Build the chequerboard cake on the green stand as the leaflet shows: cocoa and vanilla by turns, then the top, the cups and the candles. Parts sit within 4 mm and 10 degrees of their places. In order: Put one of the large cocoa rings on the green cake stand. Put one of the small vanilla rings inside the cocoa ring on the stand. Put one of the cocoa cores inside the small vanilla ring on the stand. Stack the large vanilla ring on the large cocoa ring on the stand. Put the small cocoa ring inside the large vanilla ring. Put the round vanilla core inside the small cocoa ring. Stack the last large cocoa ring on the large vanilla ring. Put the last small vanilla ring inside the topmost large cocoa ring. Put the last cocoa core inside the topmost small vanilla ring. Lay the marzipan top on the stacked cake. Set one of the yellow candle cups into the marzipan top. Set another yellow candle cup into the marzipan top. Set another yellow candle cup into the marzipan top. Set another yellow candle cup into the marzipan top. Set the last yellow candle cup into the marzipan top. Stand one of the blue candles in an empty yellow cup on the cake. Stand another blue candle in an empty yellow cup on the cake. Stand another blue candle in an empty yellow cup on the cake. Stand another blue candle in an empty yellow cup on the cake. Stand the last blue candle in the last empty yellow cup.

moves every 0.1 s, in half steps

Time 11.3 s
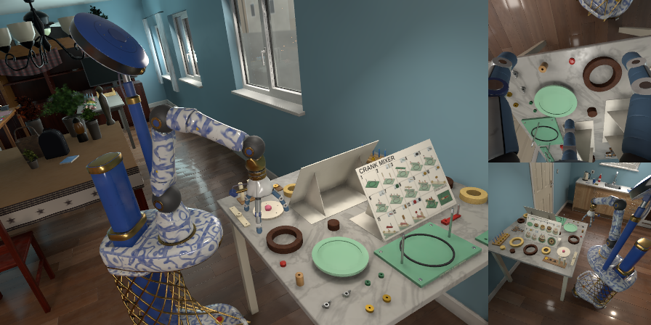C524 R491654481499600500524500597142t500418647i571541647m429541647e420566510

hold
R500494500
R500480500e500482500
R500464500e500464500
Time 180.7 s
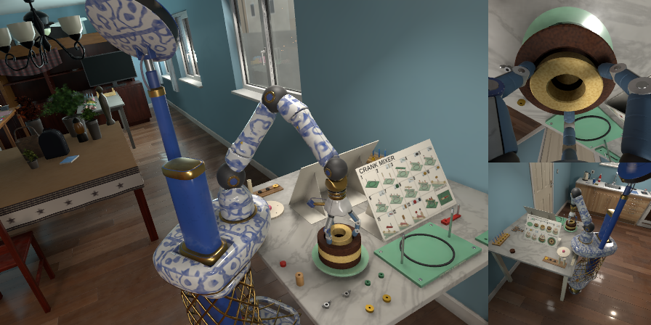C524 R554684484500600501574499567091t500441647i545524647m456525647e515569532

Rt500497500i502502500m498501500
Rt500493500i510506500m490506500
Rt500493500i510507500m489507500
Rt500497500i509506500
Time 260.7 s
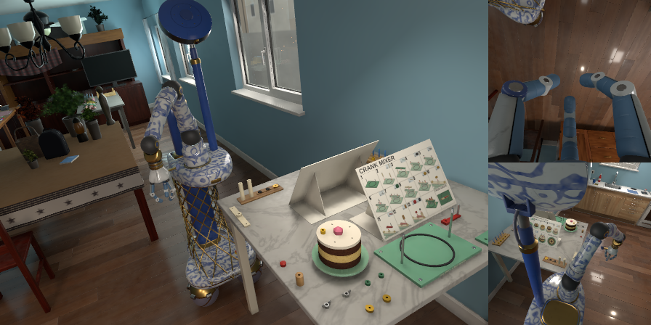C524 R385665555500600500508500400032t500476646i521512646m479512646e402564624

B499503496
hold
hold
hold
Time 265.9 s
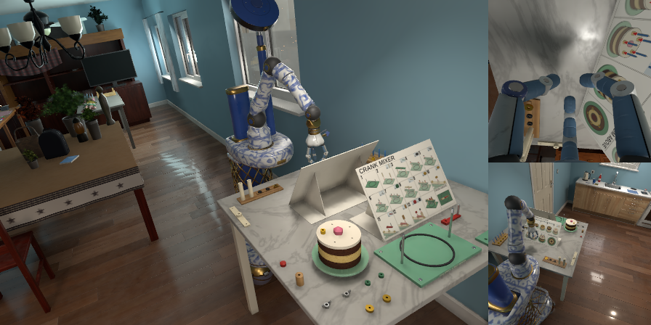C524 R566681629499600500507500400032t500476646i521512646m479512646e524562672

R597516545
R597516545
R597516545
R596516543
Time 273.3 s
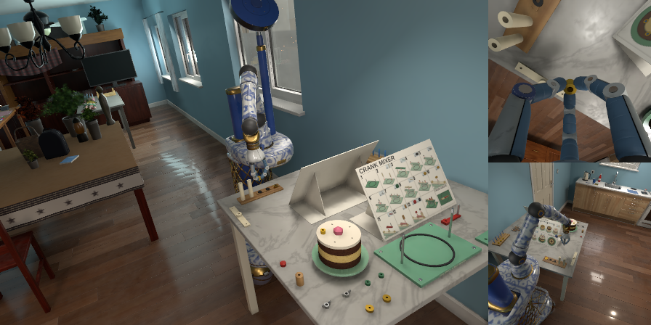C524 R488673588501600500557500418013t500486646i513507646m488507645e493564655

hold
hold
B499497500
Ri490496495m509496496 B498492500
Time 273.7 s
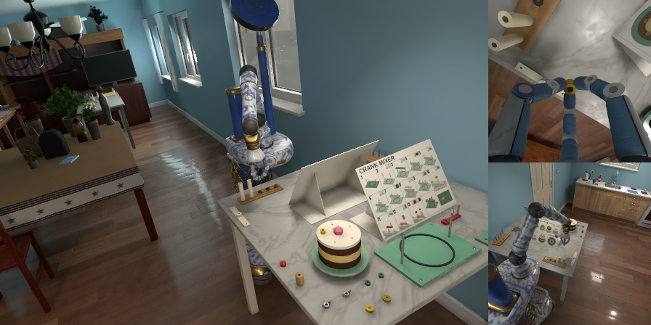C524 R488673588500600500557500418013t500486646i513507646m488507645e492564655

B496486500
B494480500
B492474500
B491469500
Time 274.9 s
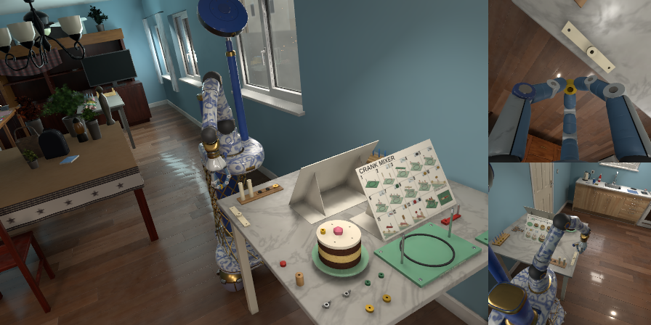C524 R441673580500600500557500418013t500487646i513508646m488508646e445564647

B487454500
B487455500
B488458499
B489462499
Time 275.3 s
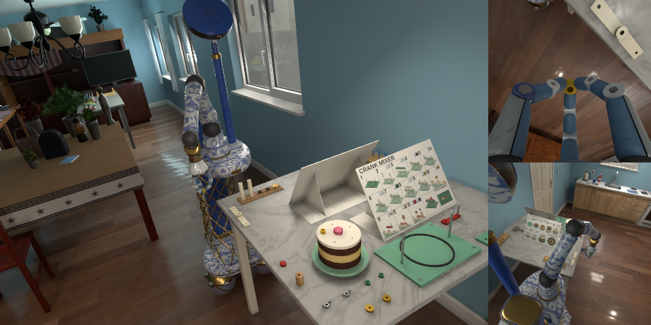C524 R420673576500600500557500418013t500487646i513508646m488508646e425564644

B490466500
B491471500
B493476500
Ri491494495 B495482500
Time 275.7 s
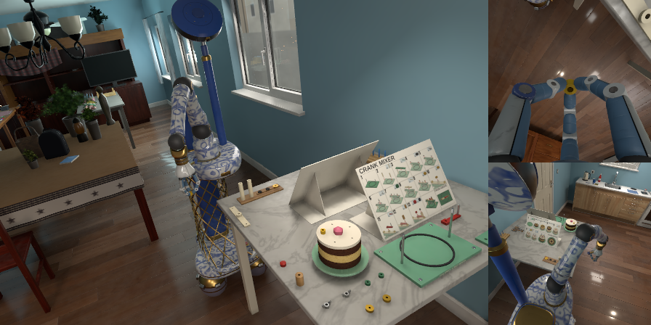C524 R407673574500600500557500418013t500487646i513508646m488508646e412564641

B496488500
B498494500
hold
hold
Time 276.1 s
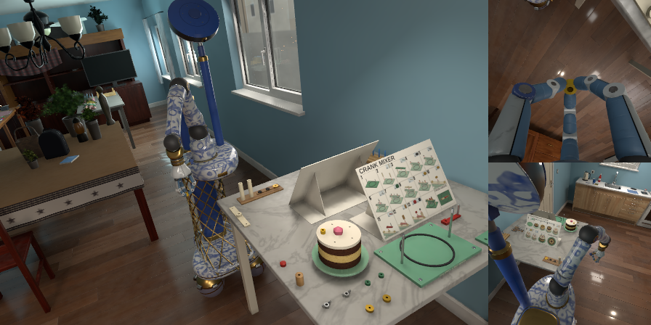C524 R404673574500600500557500418013t500486646i513507646m488508646e408564641

hold
hold
hold
hold
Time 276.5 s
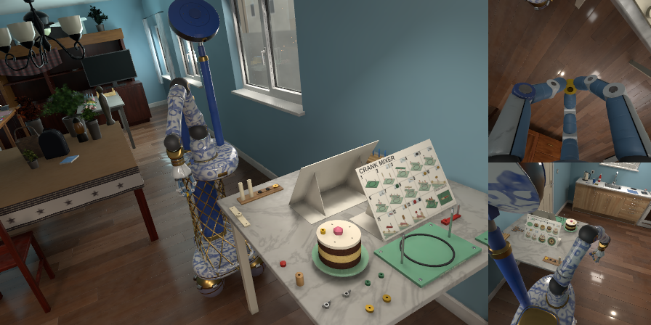C524 R404673574500600500557500418013t500486646i513507646m488508646e408564641

B500498502
B502494507
B504489513
B505484520
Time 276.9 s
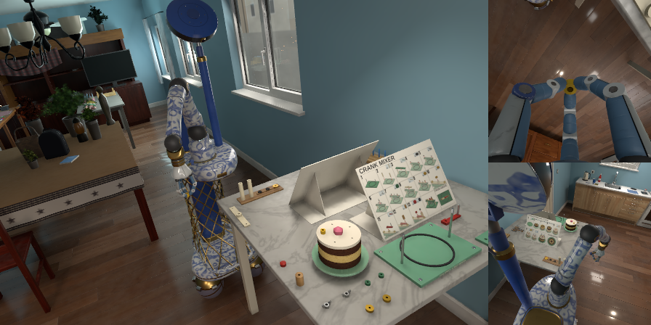C524 R405673571500600500559500419013t500486646i513507646m488508646e408564639

Rt500507496i490496495m508495495 B507478527
B509473533
B511468540
B513463546
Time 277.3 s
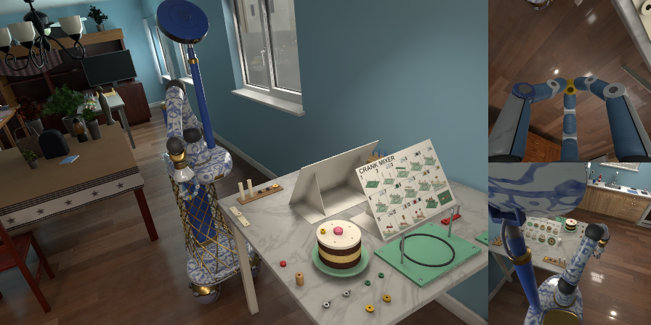C524 R409673563500600500568500426013t500487645i513508646m488507645e405564631

B514459551
B516455556
B518451561
B519447566
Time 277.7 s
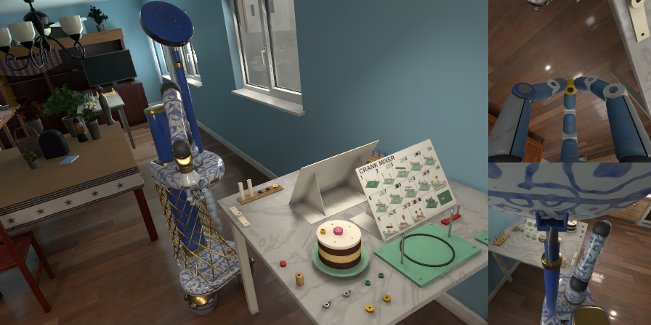C524 R419673550500600500580500439013t500487645i513508646m488507645e402564617

B521444570
B522442573
B523439577
B524436580
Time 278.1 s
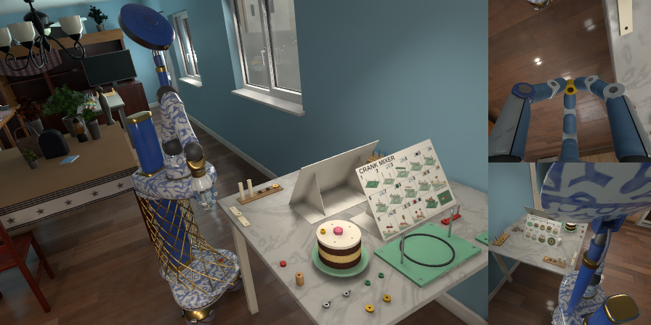C524 R434673537500600500591500459013t500487645i513508646m488507645e403564599

B525435581
B526433584
B526434583
B526433584
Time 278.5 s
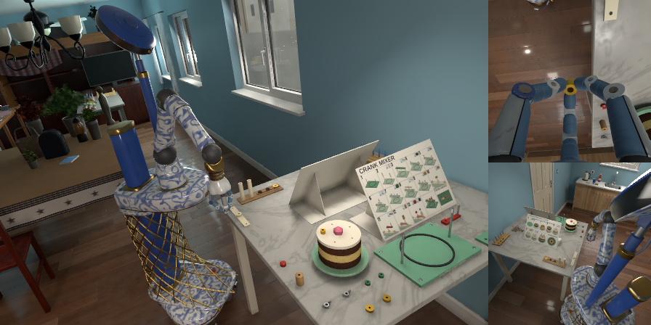C524 R454673526500600500599500483013t500487645i513508646m488507645e408564579

B526432585
B525434582
Rt500506497i491494495 B525435582
B524436581
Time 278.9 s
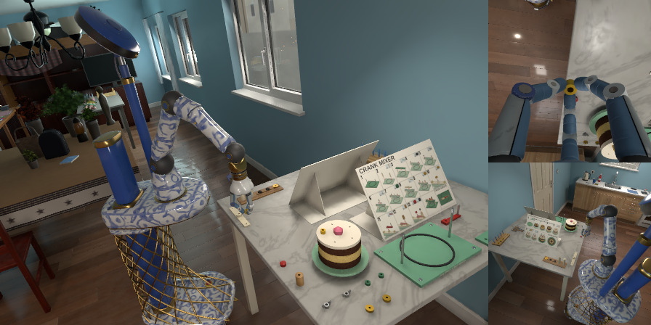C524 R476673520500600500600500508013t500487645i513508646m488507645e418564560

B524438578
B523441574
B521443571
B519446567
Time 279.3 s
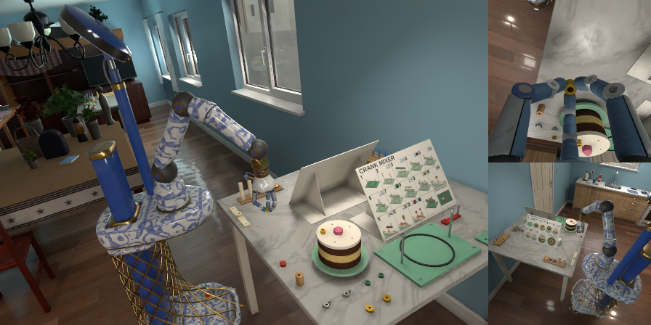C524 R496673520500600500595500530013t500487645i513507646m488507645e431564546

B518450563
B517453559
B516456554
B514461547
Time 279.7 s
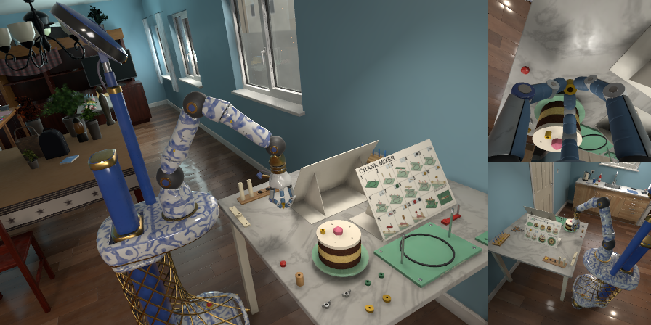C524 R511673523500600500589500546013t500487645i513507646m488507645e444564537

B511467541
B509472536
B508477529
B506481523
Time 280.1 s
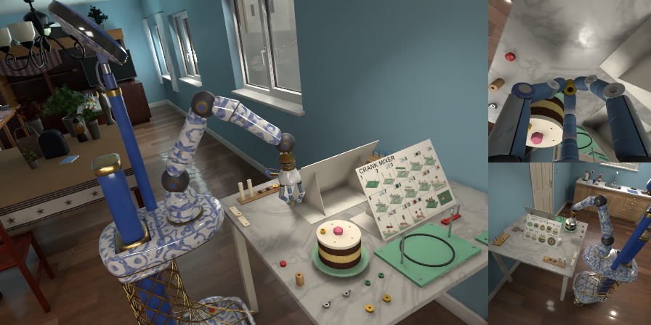C524 R520673526500600500583500555013t500487645i513507646m488507645e452564533

B504487516
B502493509
hold
hold
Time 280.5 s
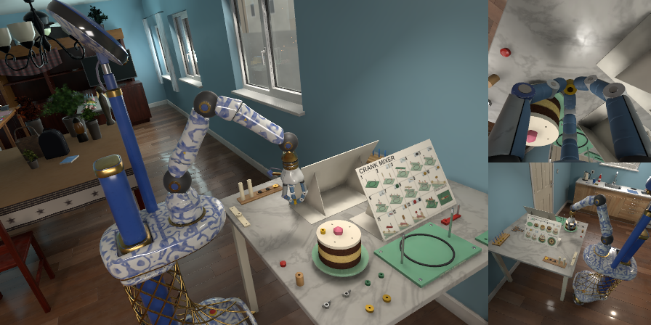C524 R521673527500600500582500557013t500487645i513507646m488507645e454564532

hold
hold
R509496479500498500500
R518492457500496500500
R527490434500494500500
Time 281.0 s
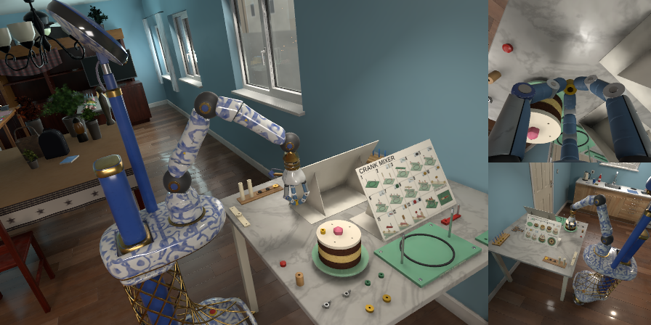C524 R523672523500600500581500558013t500487645i513507646m488507645e455565530

R534486416500494500500
R535486408500492500500
R537488404498492498500
R539490402498492498500
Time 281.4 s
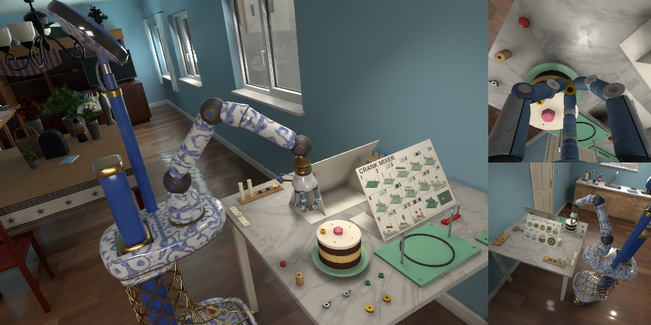C524 R531669504500600500578500563013t500487645i513507646m488507645e461570522

R541490400500492500500
R543494402500492500500
R545500405498492498500
R541512414498492498500
